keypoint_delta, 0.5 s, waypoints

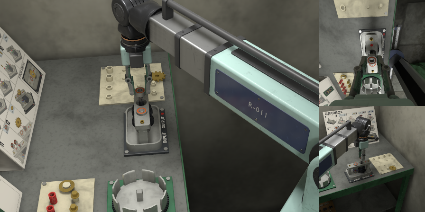R -93 793 1070, 0 100 0, 100 0 6, 27. Base. Camera 934, -3 62 78, 100 5 0

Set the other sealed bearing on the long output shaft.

R500532500527499502473500499 B500500500
